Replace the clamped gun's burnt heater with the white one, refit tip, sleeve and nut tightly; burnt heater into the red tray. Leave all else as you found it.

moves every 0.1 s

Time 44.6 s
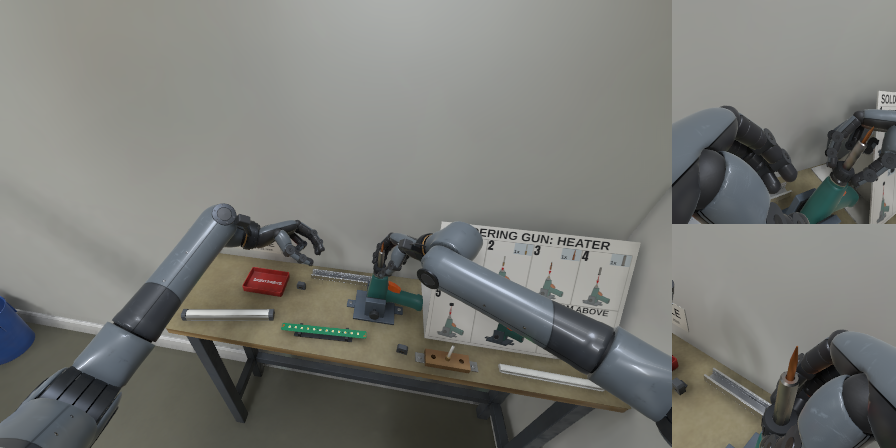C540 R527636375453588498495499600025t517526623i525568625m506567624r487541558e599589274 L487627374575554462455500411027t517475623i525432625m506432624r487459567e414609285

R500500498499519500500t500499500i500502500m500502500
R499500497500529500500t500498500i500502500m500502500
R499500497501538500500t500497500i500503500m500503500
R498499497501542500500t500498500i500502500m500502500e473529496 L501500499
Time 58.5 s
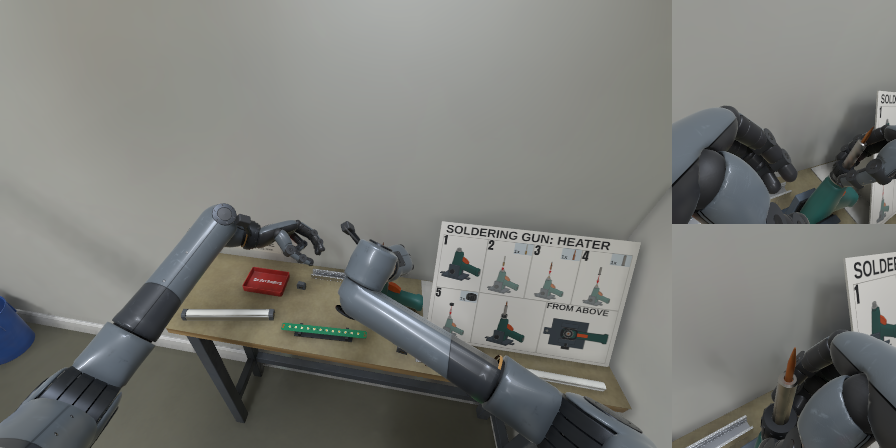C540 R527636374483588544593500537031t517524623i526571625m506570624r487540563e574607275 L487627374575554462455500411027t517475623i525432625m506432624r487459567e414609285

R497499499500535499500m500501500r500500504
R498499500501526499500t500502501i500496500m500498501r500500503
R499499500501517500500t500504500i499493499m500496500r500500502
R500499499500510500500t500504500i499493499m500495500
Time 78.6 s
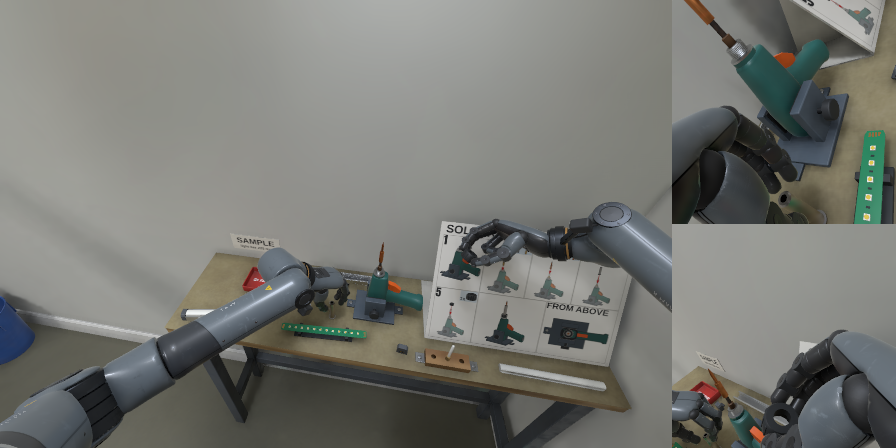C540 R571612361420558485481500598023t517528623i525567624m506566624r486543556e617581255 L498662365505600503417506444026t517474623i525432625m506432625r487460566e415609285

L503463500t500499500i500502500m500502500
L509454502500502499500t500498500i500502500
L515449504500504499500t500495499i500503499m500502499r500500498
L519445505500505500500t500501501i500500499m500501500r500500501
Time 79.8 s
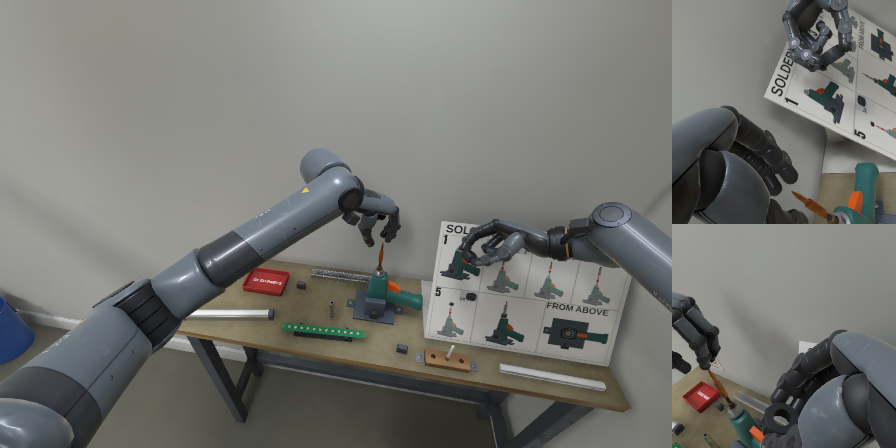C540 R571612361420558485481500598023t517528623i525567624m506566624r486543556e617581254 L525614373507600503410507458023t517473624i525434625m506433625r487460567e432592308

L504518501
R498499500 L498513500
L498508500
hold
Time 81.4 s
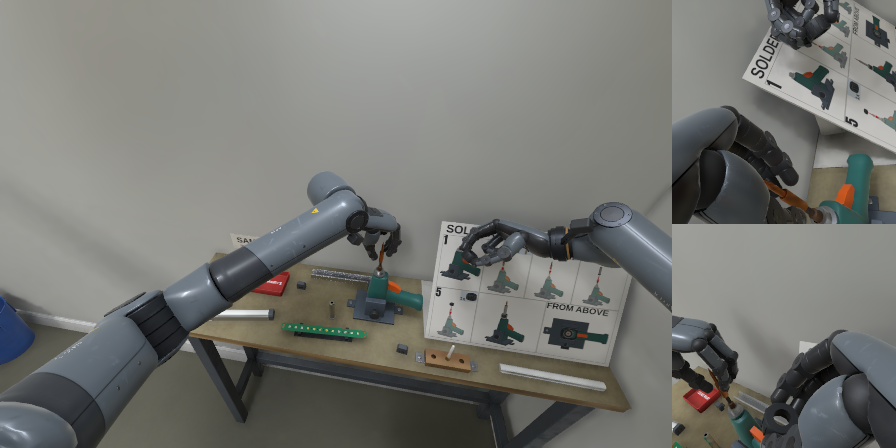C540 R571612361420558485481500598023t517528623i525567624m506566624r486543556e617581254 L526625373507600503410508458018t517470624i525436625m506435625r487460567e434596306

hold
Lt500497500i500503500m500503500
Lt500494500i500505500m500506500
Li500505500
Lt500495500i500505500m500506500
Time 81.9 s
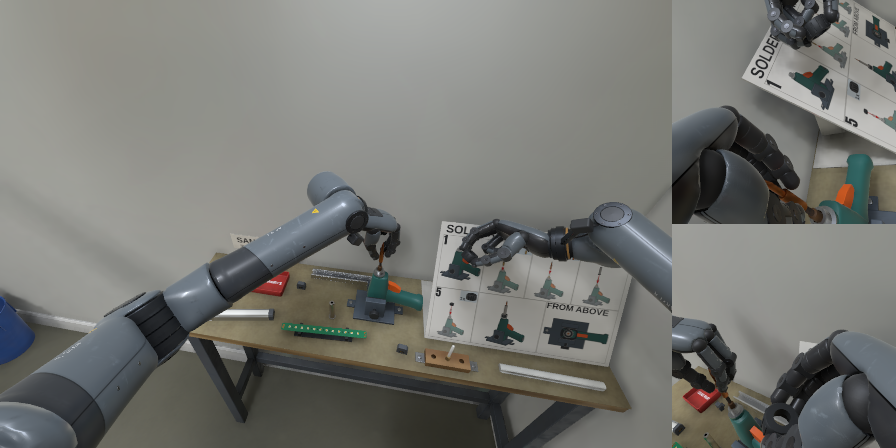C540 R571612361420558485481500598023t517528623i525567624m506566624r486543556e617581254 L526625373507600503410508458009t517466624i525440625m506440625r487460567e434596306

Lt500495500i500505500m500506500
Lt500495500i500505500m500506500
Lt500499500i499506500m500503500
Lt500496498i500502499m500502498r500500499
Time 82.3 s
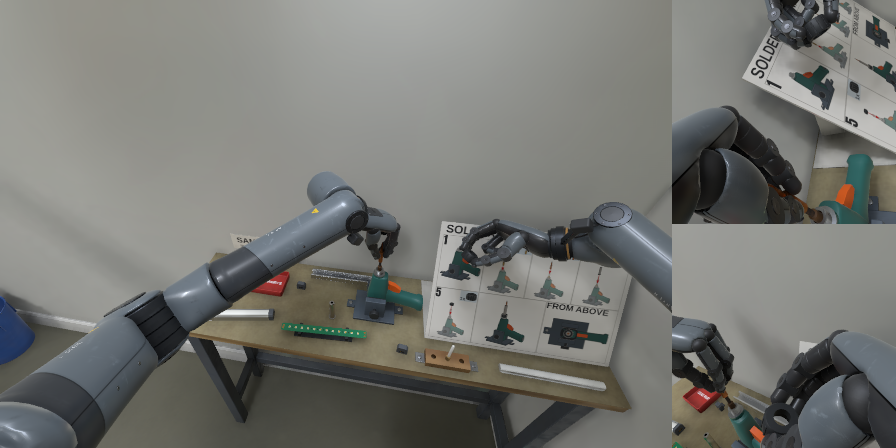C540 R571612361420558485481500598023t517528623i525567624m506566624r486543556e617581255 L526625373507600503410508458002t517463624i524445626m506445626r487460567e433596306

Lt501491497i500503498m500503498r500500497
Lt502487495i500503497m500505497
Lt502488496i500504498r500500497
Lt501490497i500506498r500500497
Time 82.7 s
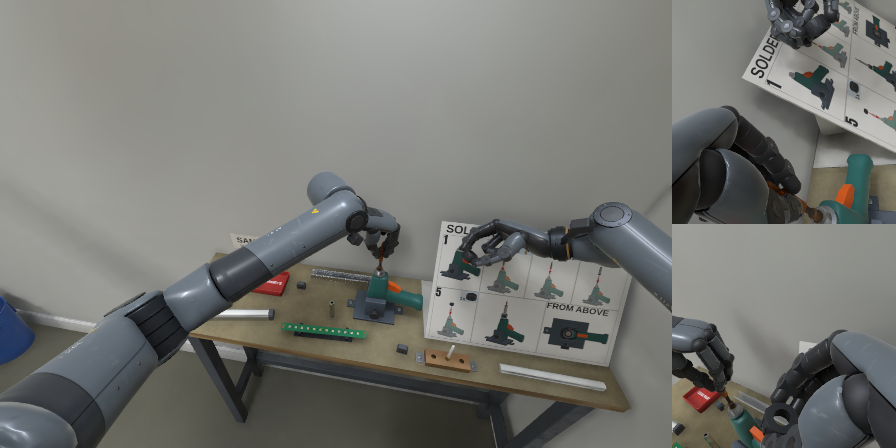C540 R571612361420558485481500598023t517528623i525567624m506566624r486543556e617581254 L526625373507600503410508458000t517460623i524444624m506446624r487460564e433596306

L500498499r500500497
L500495499r500500497
L500492500
L500490500r500500497
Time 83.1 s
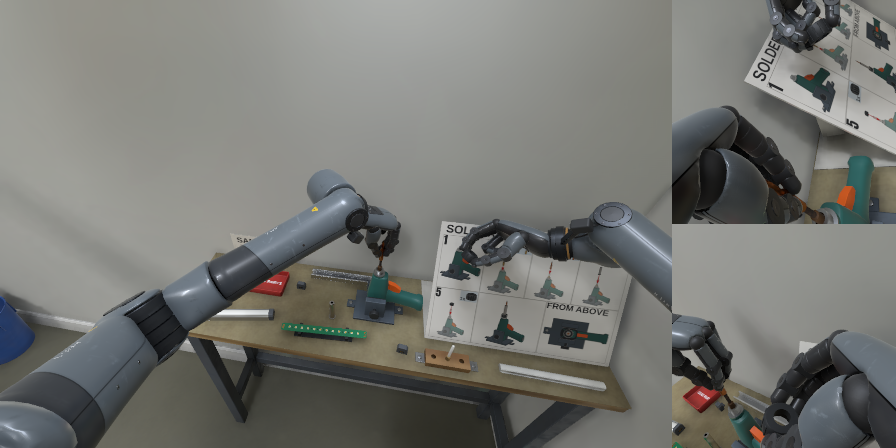C540 R571612361420558485481500598023t517528623i525567624m506566624r486543556e617581254 L526624373507600503410508458000t517461623i524444625m506446624r487460561e433595307

L500491500
L500494500
L500496500r500499499
hold
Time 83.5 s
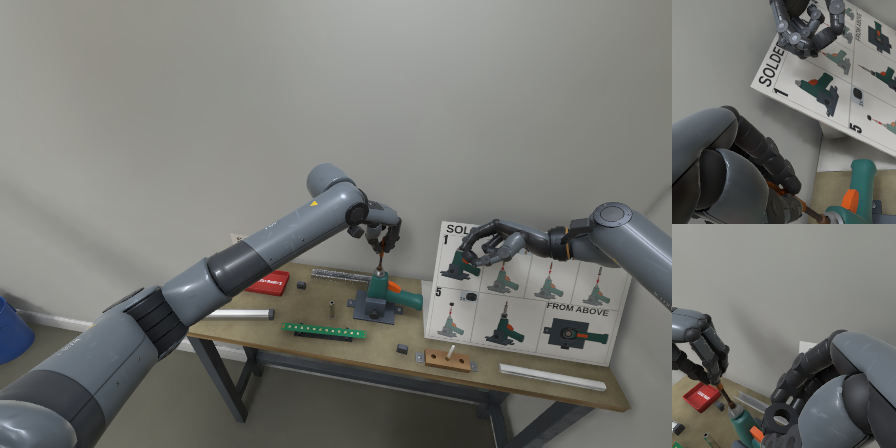C540 R571612361420558485481500598023t517528623i525567624m506566624r486543556e617581254 L526621373507600503410508458000t517461623i524444625m506446624r487459558e433594307

hold
Lr500499499
hold
L500497500
L500491500
L495487500
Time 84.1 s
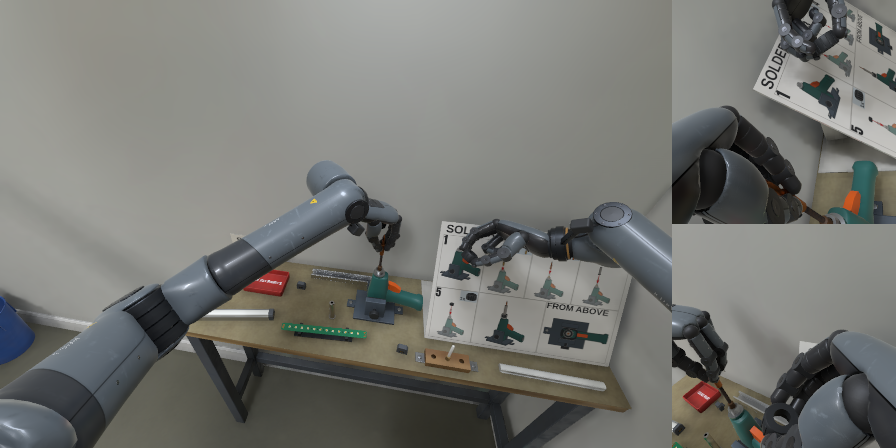C540 R571612361420558485481500598023t517528623i525567624m506566624r486543556e617581254 L526619373507600503410508458000t517461623i524444625m506446624r487458557e434594308

L488488501500499500500
L477500504500497500500
L465519507500496500500
L457534509500495500500
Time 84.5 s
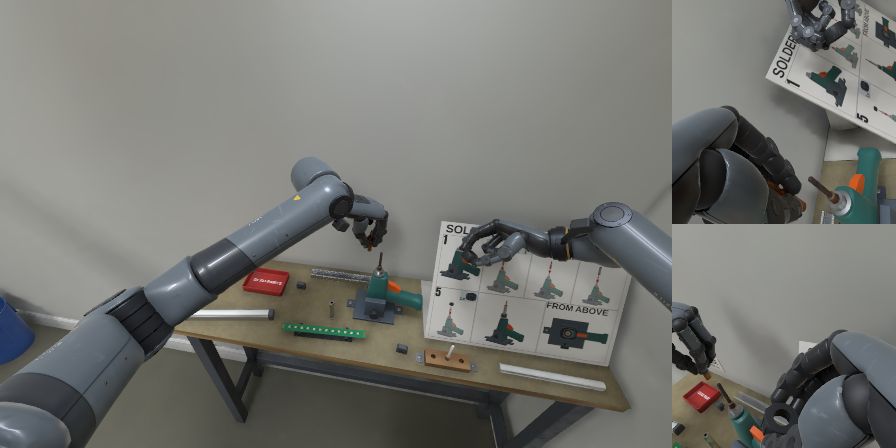C540 R571612361420558485481499598023t517528623i525567624m506566624r486543556e617581255 L517620375507600504411508454000t517461623i524444625m506446624r487458557e427594305

R498500501 L454539509500495500500
R499500500 L454539509500495500500
L456539509500495500500
L458538508500495500500
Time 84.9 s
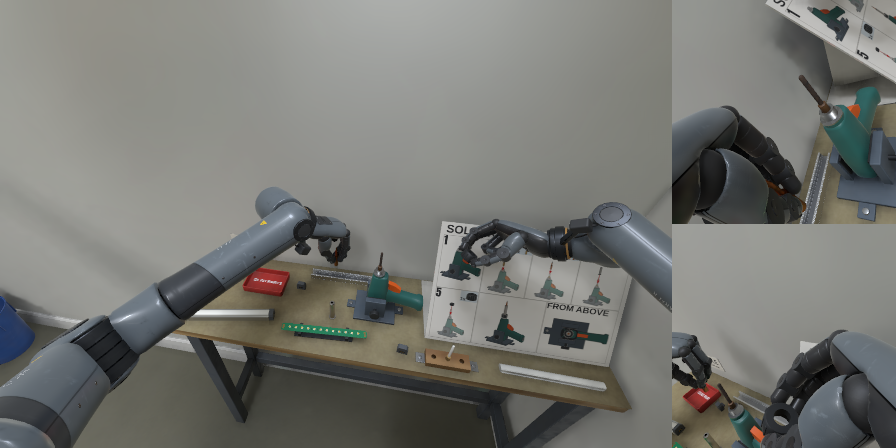C540 R571612361420558485481500598023t517528623i525567624m506566624r486543556e617582254 L497637379507600504415508448000t517461623i524444625m506446624r487458557e417599297

L462539507500496501500
L472539505500497501500
L485536503
R501500500 L495534501
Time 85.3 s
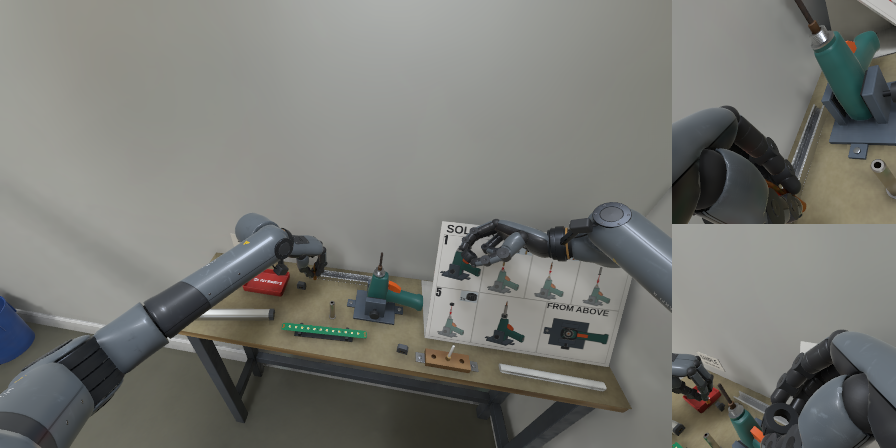C540 R571612361420558485481500598023t517528623i525567624m506566624r486543556e617582254 L485653381506600504418508444000t517461623i524444625m506446624r487458557e414603292

L499532500
L501529500
L500523500
L500516499
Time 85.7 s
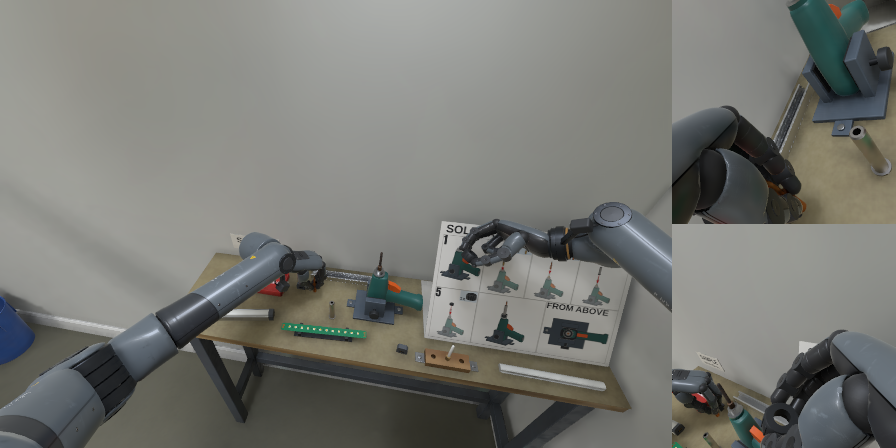C540 R571612361420558485481500598023t517528623i525567624m506566624r486543556e617582254 L485666382506600504417507444000t517461623i524444625m506446624r487458557e418606291

L500509500
L500505500
hold
hold
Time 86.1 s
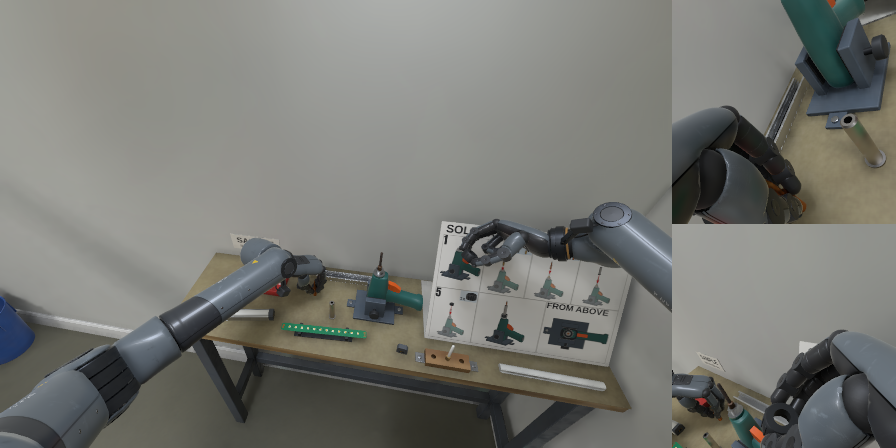C540 R571612361420558485481500598023t517528623i525567624m506566624r486543556e617582255 L485669381506600504417508444000t517461623i524444625m506446624r487458557e418606291

hold
L500501500
L500503500
L500505499
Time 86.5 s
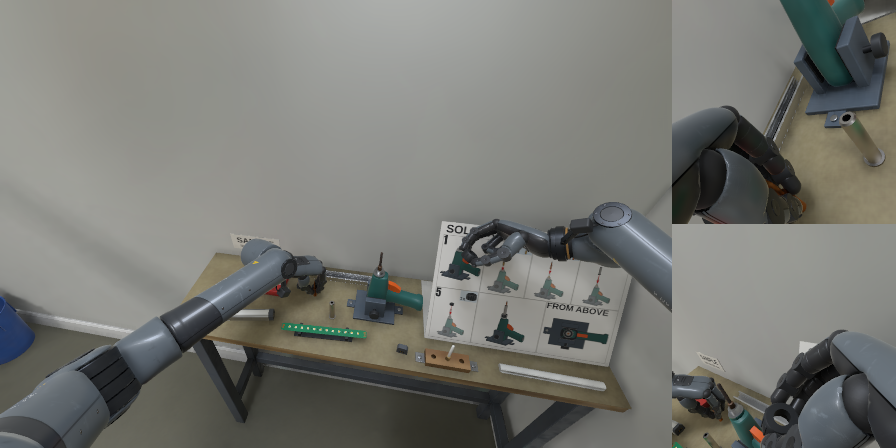C540 R571612361420558485481500598023t517528623i525567624m506566624r486543556e617582255 L485670381506600504417508444000t517461623i524444625m506446624r487458557e419607291

L500506499500499499500
L500505499
L500503500
L500502500
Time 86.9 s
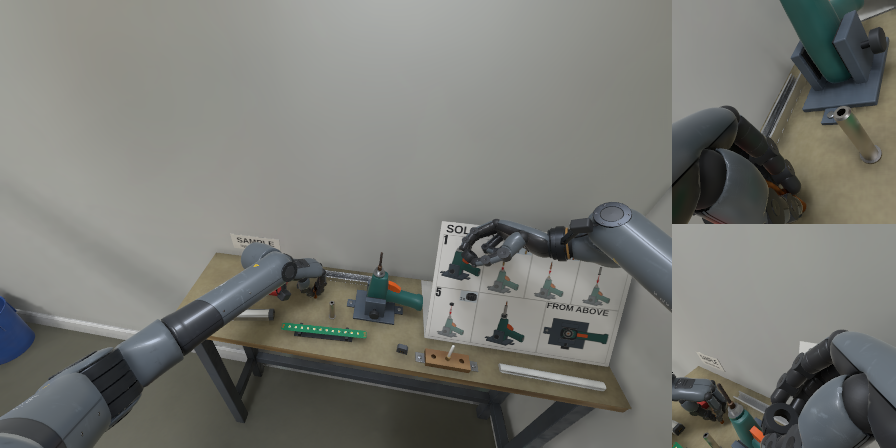C540 R571612361420558485481500598023t517528623i525567624m506566624r486543556e617582255 L485672381507600504418508443000t517461623i524444625m506446624r487458557e419607291

hold
hold
L500501500
L500502500
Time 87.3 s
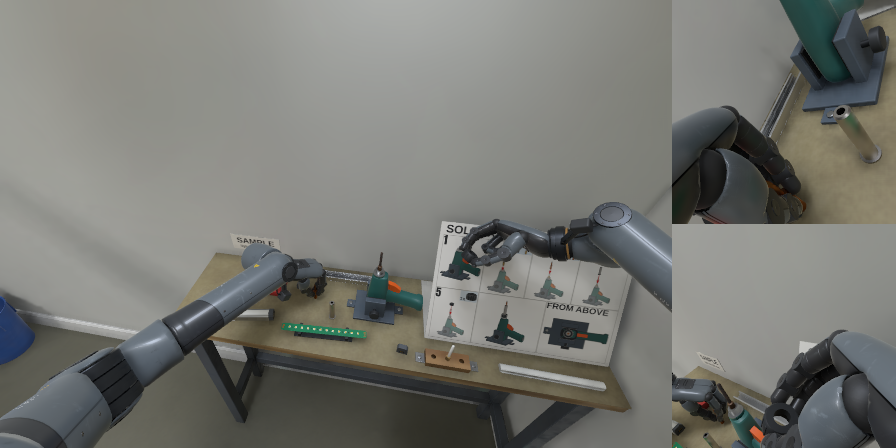C540 R571612361420558485481500598023t517528623i525567624m506566624r486543556e617582255 L485672381507600504418508443000t517461623i524444625m506446624r487458557e420607291

L500502500
Lt500491497i499507498m500503499r500499500
hold
hold
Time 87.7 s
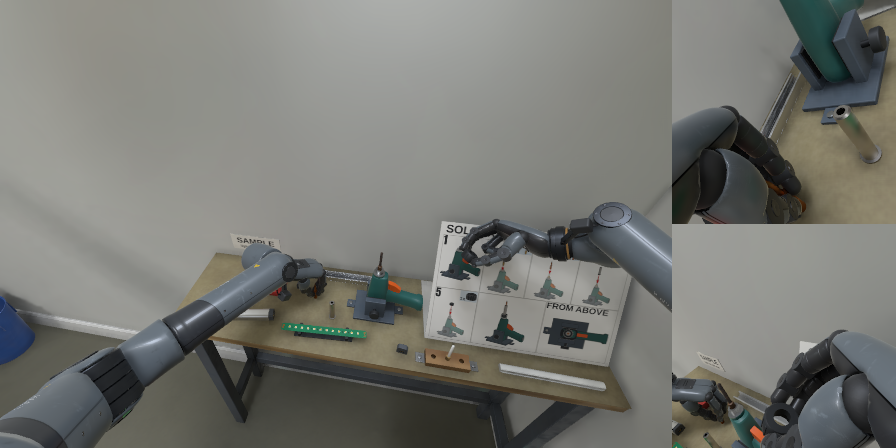C540 R571612361420558485481499598023t517528623i525567624m506566624r486543556e617582255 L485672382507600505418508443000t516461623i524445625m506446625r486457557e420607291

Lt501496499i500503499m500502499
Rt502514496m500492497 Lt501500500i500499500m500501500r500501500
Lt500501500m500499500
Lt500501500i500498500m500498500
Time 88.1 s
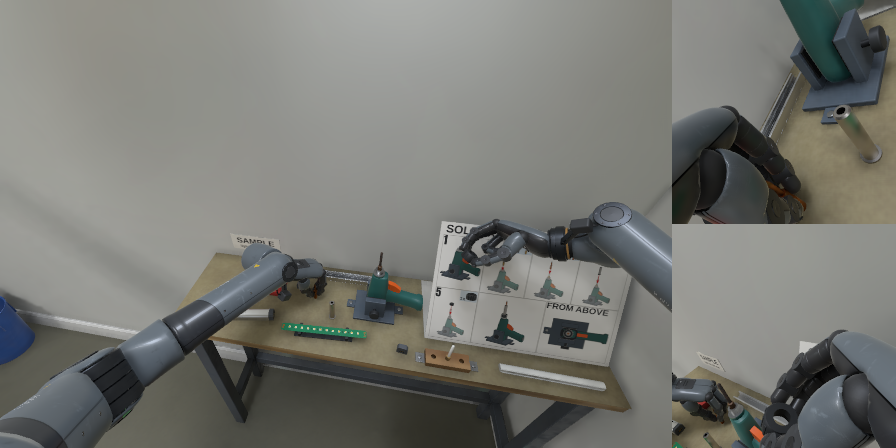C540 R571612361420558485481500598023t517528623i525567624m506566624r486543556e617582255 L485672382507600504418508443002t517463624i524443625m506445625r487458557e420607291

Lt500502500i500498500m500497500
Lt500502500i500497500m500497500
Lt500508500i501491500m500490500r500501504
Lt500508500m500490500r500501505
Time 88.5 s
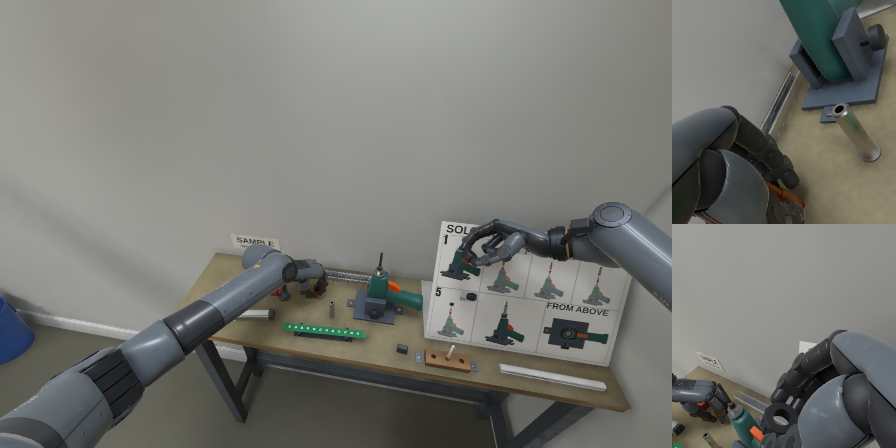C540 R571612361420558485481500598023t517528623i525567624m506566624r486543556e617582255 L485672381507600504418508443014t516468624i525437625m506438625r487459559e420607291

Lt500507500m500493500r500501505
Li500499500r500501505
Lr500501505
hold
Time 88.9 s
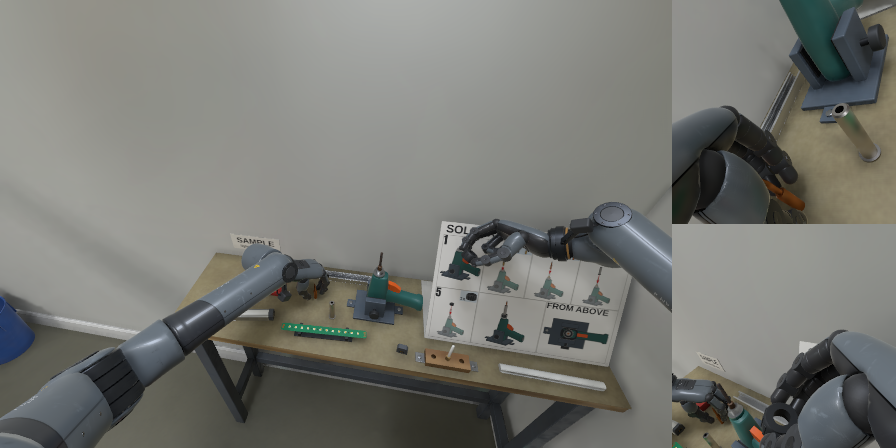C540 R571612361420558485481500598023t517528623i525567624m506566624r486543556e617582255 L485672381507600504418508443022t516472624i525434625m506434625r487460565e420607291

hold
Rt500514496i500492498
L499496500
L499490500
L500480499e490493501
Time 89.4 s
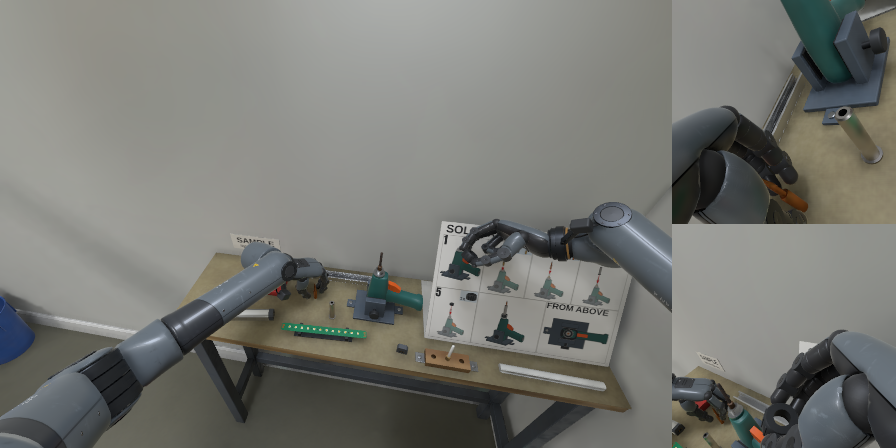C540 R571612361420558485481500598023t516527623i525567624m506566624r486543556e617582254 L485670381507600504418508443022t516473624i525434625m506434625r487460566e419607291

L500468499
L504458499500501500500
L510453498500502500500
L520450496500503500500
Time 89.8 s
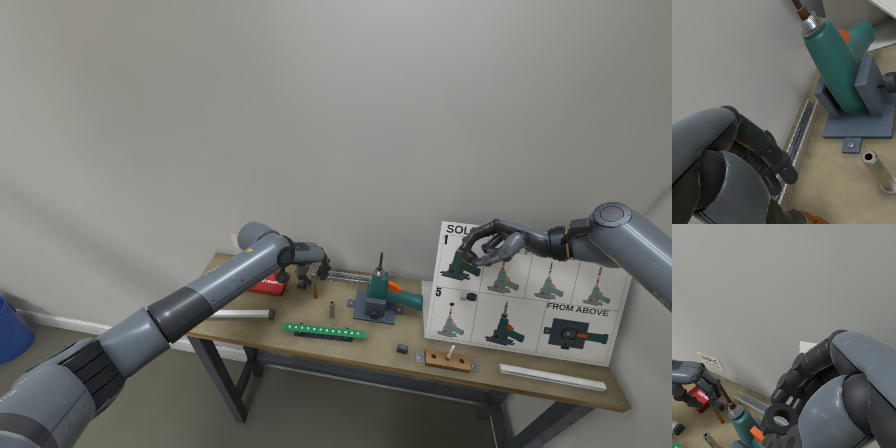C540 R571612361420558485481500598023t516527623i525567624m506566624r486543556e617582255 L487654381507600505417508444022t516473624i525434625m506434625r487460566e414603292

L531450494500504500500
L537450493500505501500
L539450492499506501500
L540452492499506500500
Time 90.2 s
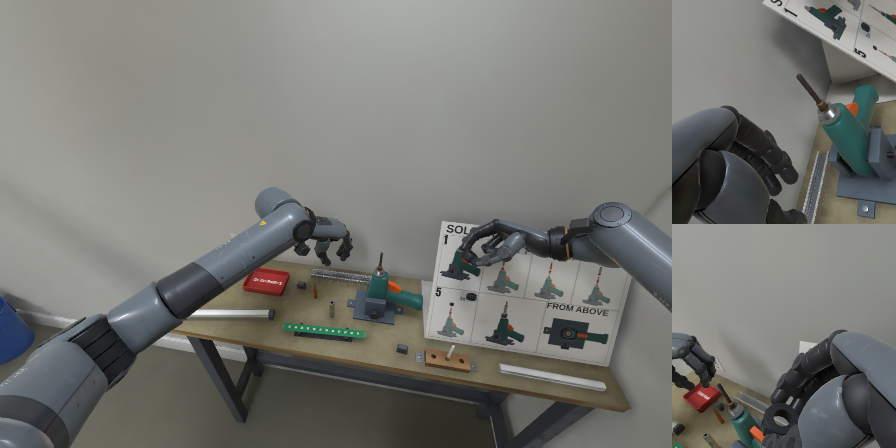C540 R571612361420558485481500598023t516527623i525567624m506566624r486543556e617582255 L501632378506600504413508451022t516473624i525434625m506434625r487460566e418598299

L543455492499505500500
L545467491500504500500
L546484491500504500500
L537501493
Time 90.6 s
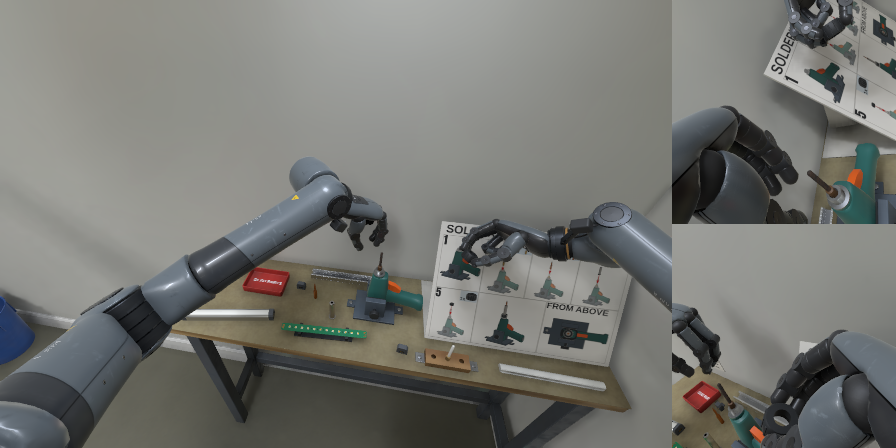C540 R571612361420558485481500598023t516527623i525567624m506566624r486543556e617582255 L521618374506600503410507456022t516473624i525434625m506434625r487460566e430593307

L521511496
L507514498
R498499500 L500511499
L499506500
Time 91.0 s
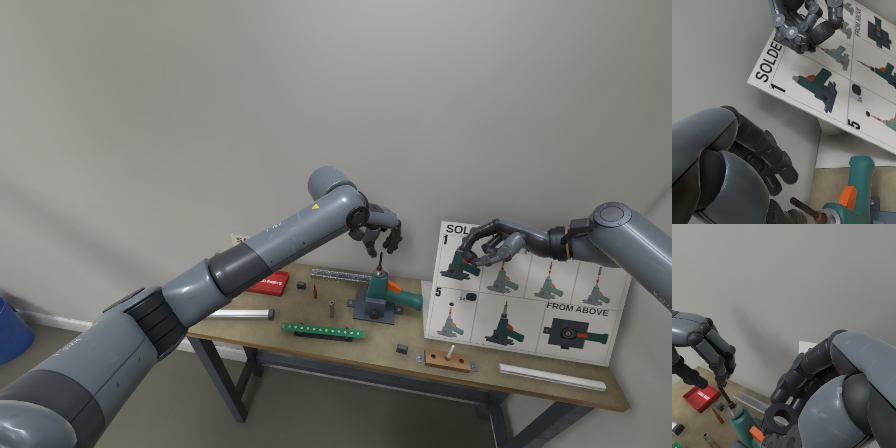C540 R571612361420558485481500598023t516527623i525567624m506566624r486543556e617581255 L526623373506600503410507457022t516473624i525434625m506433625r487460566e433594307

hold
hold
L501500500500501500500
hold
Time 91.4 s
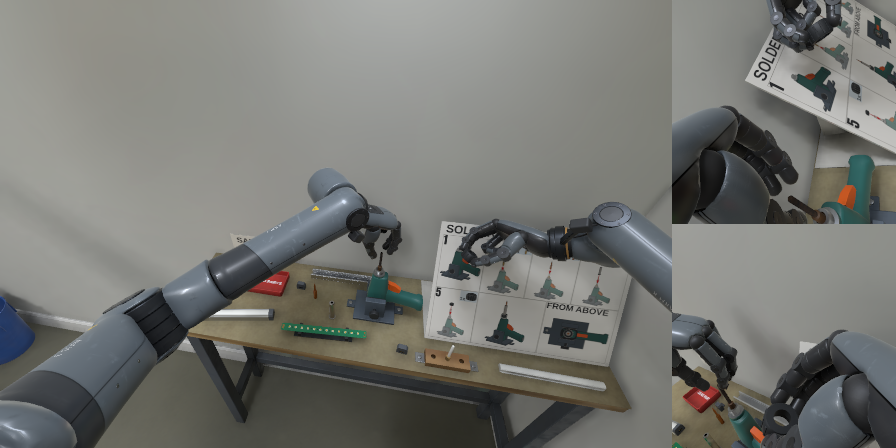C540 R571612361420558485481500598023t516527623i525567624m506566624r486543556e617582255 L526624373506600503410507457022t516473624i525434625m506433625r487460566e433595307

hold
L499503500
L499507500t500497500i500503500m500503500
L499510500t501497499i500503499m500502499
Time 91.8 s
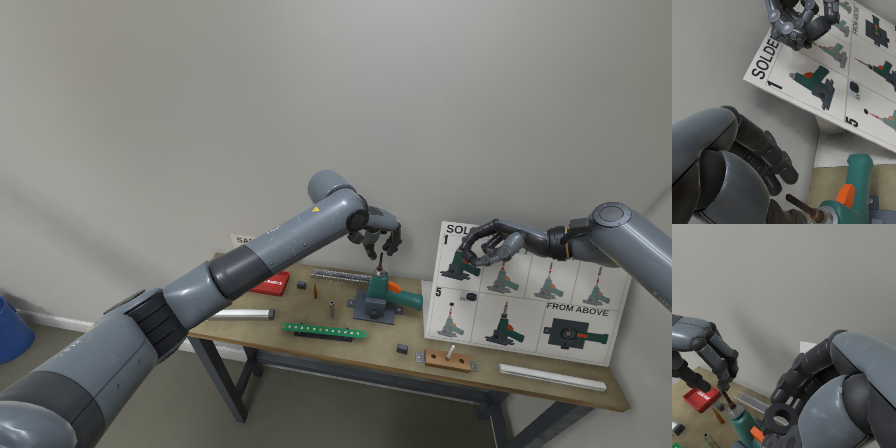C540 R571612361420558485481500598023t516527623i525567624m506566624r486543556e617582255 L526625373506600503410507458021t516472624i525435625m506434625r487460566e433595307

L500510500t501495499i500503499m500502499r500499498
L500508500t500499500i500501500r500499500
L500505499t500498500i500502500m500501500r500500499
Lr500500498
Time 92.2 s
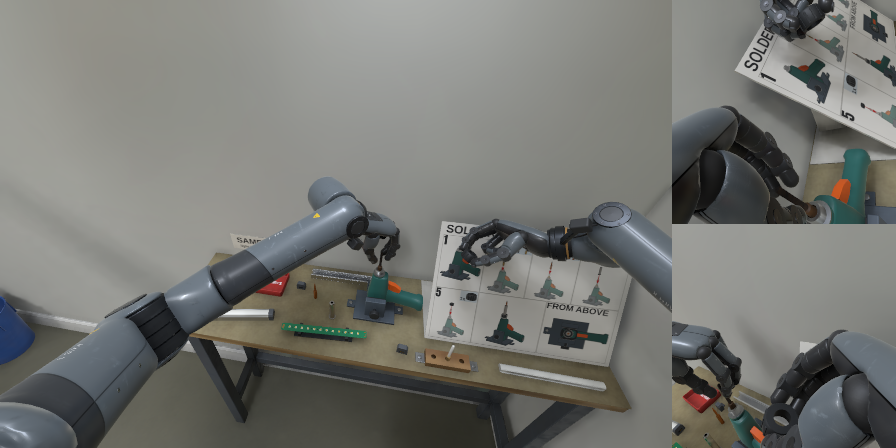C540 R571612361420558485481500598023t516527623i525567624m506566624r486543556e617582255 L526629373506600503410507458015t517469623i525438624m506436624r487459566e433596306

Lm500501500r500500497
Lt500498501i500502501m500503501r500500502
Lt500497501i500504501m500503501
Lt500496500i500505500m500504500
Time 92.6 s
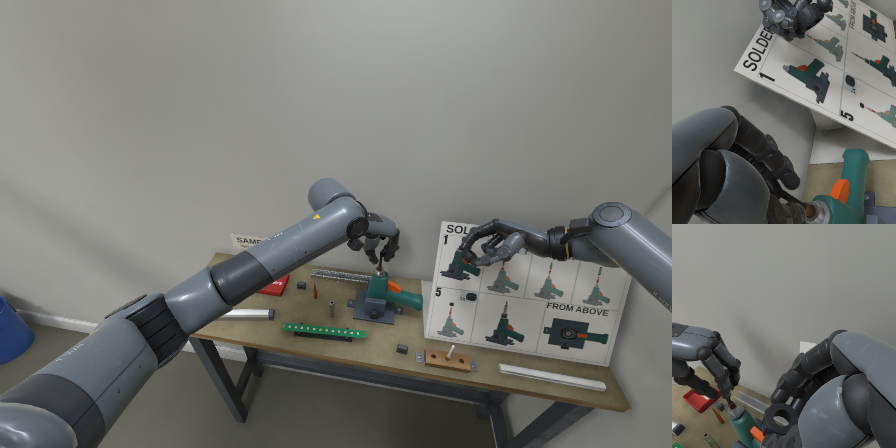C540 R571612361420558485481500598023t516527623i525567624m506566624r486543556e617582255 L526629373506600503410507458011t517467624i525440625m506439625r487460566e433596306

L500500500t500494500i499507500m500505500
Lt500495500i499507500m500505500
Lt500495500m500505500
Lt500496500i500503499m500505500
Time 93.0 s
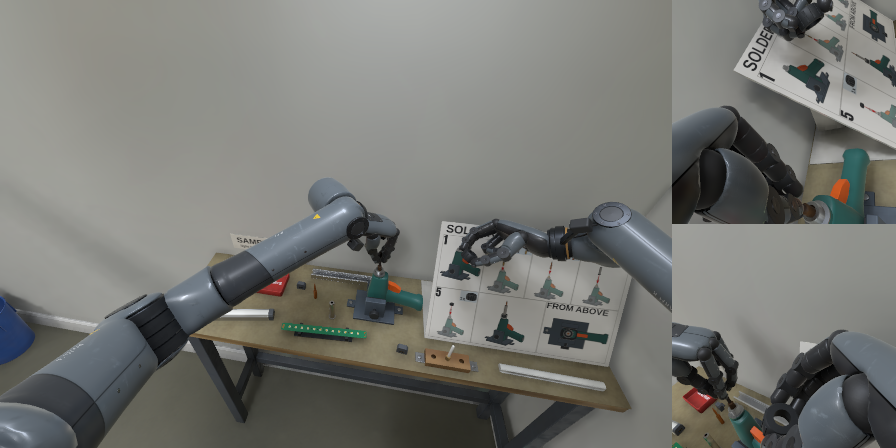C540 R571612361420558485481500598023t516527623i525567624m506566624r486543556e617582255 L526629373506600503410507458000t517461624i524447626m506444625r487460567e433596306

Lt500497499i500504499m500501499
Lt500496498i500503499m500501499r500500498
Lt500494498i500504499m500503499r500500497
Lr500500497
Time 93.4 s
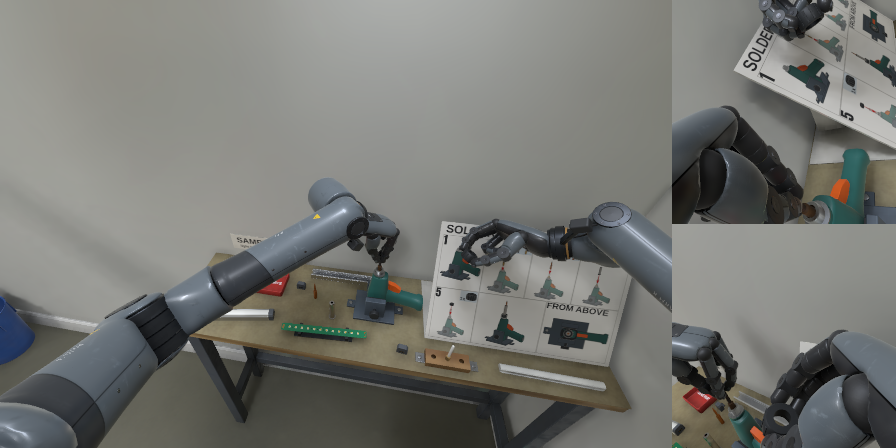C540 R571612361420558485481500598023t516527623i525567624m506566624r486543556e617582255 L526629373506600503410507458000t517459623i524451624m506445625r487460565e434596306

Rt502515496 L500499500r500500497
L500495500
L499489500r500499498
L498481500
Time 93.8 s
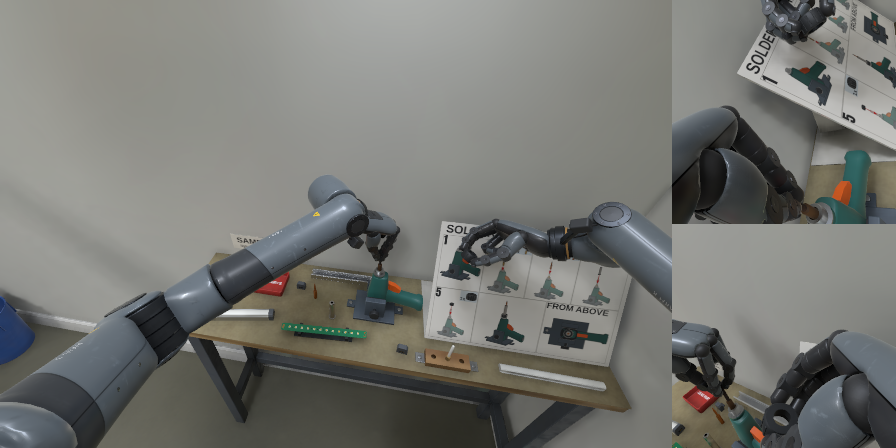C540 R571612361420558485481500598023t517527623i525567624m506566624r486543556e617582255 L526626373506600503410507458000t516460624i523453624m506446625r487459562e433596306

L495477501499498498500
L479482505497492494500
L462491509495486490500
L447503512493481486500
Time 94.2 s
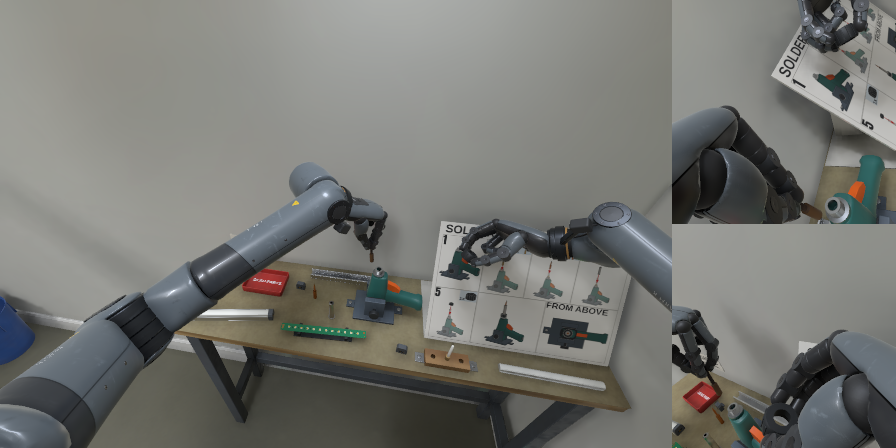C540 R570612361420558485481500598023t517527623i525567624m506566624r486543556e617582255 L517619375514599500416512447000t515460624i523453624m506446625r487459561e426596304

L440513513492477483500
L438521513491475481500
L439526513490474480500
R501500499 L441527513490474480500
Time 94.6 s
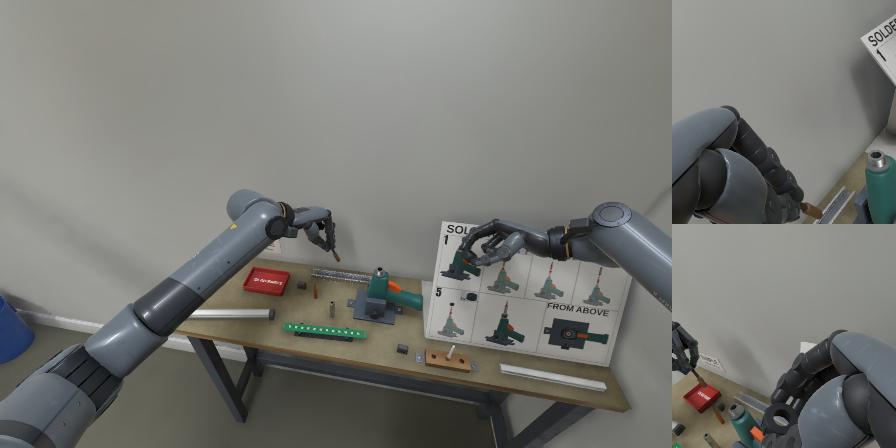C540 R571612361420558485481500598023t517527623i525567624m506566624r486543556e617582255 L493626381542591498446523419000t514461624i523453624m506446625r487459561e413606288

L441528513491473480500
L441528512491473480500
R500500500 L441528511491474481500
L443527511491474481500
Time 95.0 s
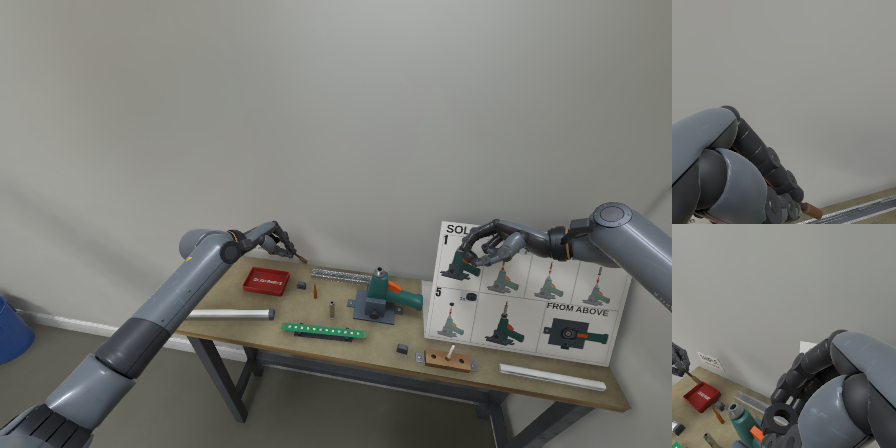C540 R571612361420558485481500598023t517527623i525567624m506566624r486543556e617582254 L468638387566575507489520403000t514461624i523453624m506446625r487459561e409613274

L446526510491475482500
L454523509493479485500
L464520507494483488500
L478518504496489492500t503497499i500499500m500500499
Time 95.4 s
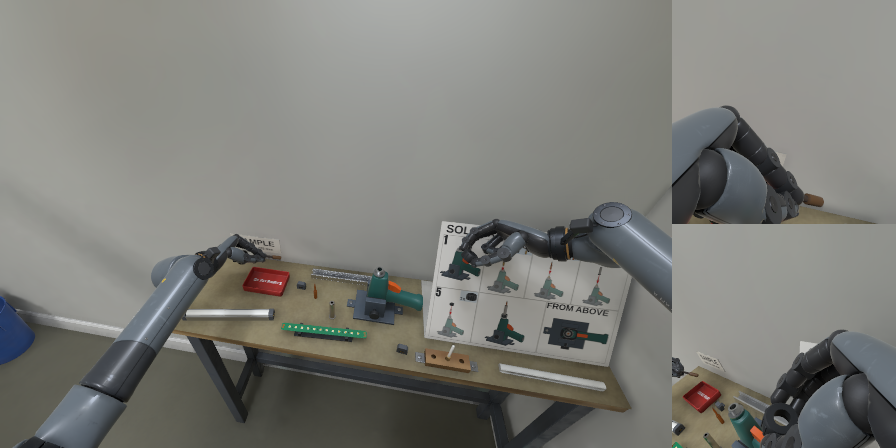C540 R571612361420558485481500598023t517527623i525567624m506566624r486543556e617582254 L448647391577559523524507403000t515458623i523454623m506448625r487459561e411617267

L489517502498494496500i500496501r500501501
L496513501r500501502
L499508501t502496500m500501500
L501504500t502495499
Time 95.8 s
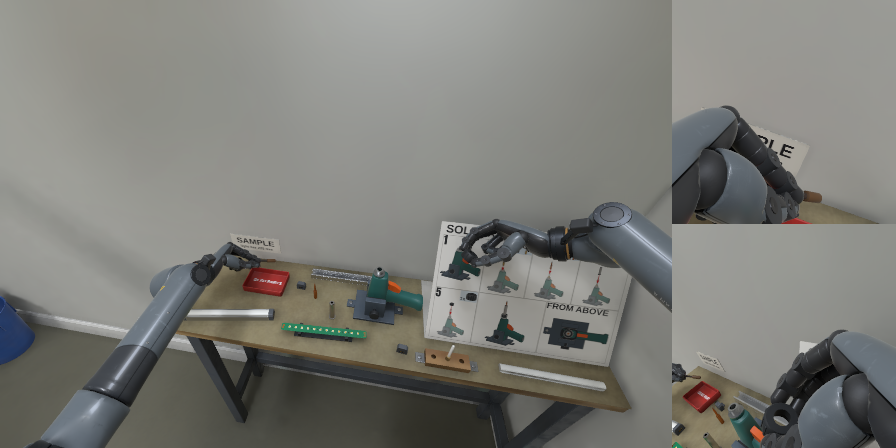C540 R571612361420558485481500598023t517527623i525567624m506566624r486543556e617582254 L445653392578557526529504404000t514459623i523453624m506447624r487460563e412618267

Lt503496499r500500499
Lt503498500i500497501m500501500r500500501
hold
Lt503497499r500500502
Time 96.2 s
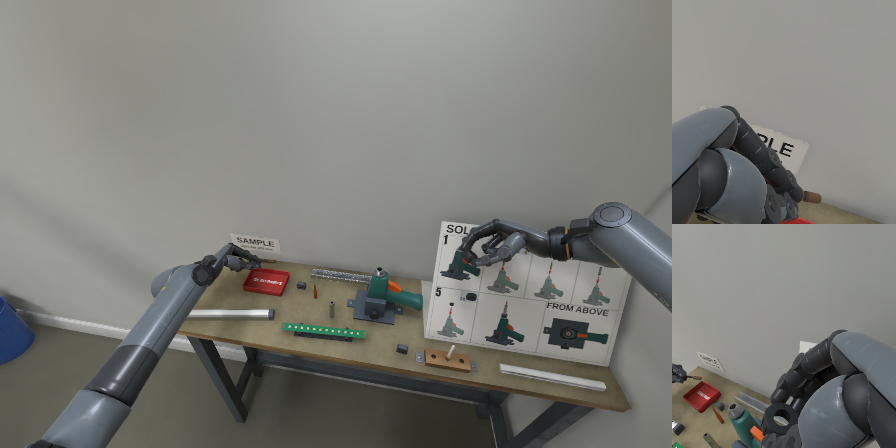C540 R571612361420558485481500598023t517527623i525567624m506566624r486543556e617582254 L445653392578557526529504404000t514459624i524452624m506447625r487460564e412618267

Lt503498499i500497500r500500502
hold
Lt503497499m500502499
Li500497500
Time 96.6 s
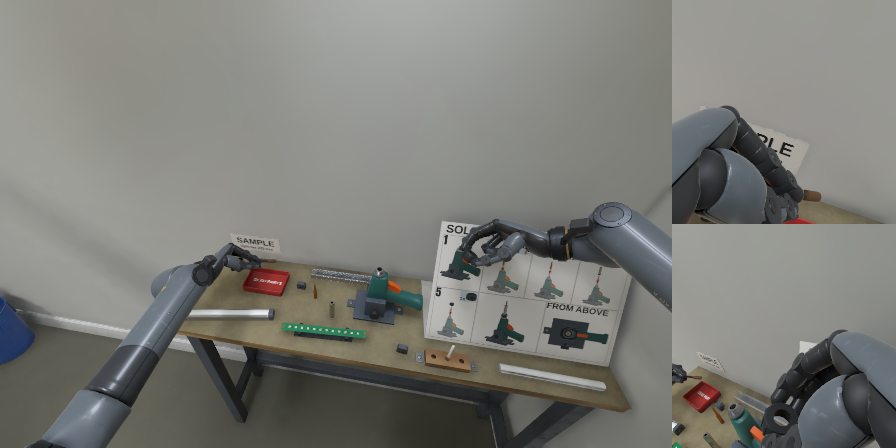C540 R571612361420558485481500598023t517527623i525567624m506566624r486543556e617582254 L445653392578557526529504404000t514460623i524452624m506447625r487460566e412618267

hold
Lt502496499r500500499
Lt502497499
Li500496500
hold
Lr500500499
hold
Rt501514496 Lr500500499
Lt502497499r500500499
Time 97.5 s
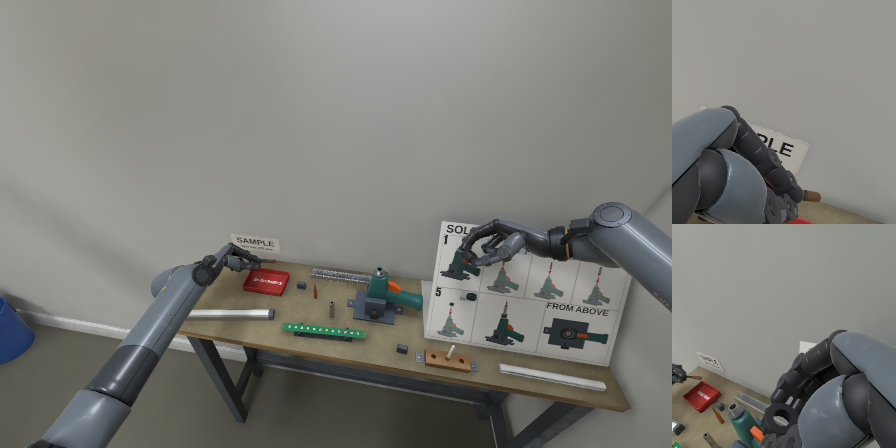C540 R571612361420558485481500598023t517527623i525567624m506566624r486543556e617582254 L445653392578557526529504404000t513460623i524452624m506447625r487460564e412618267

L501505499i500496501
L502512498
L502522498m500502499r500500499
L501528499i500495500
